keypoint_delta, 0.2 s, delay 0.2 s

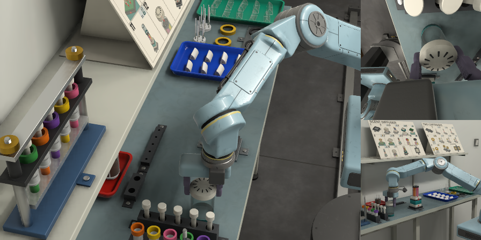R 74 925 898, 0 100 0, -100 0 8, 56. Camera 1001, 0 63 78, 100 0 0

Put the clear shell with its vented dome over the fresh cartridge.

R505459519490499500510499499
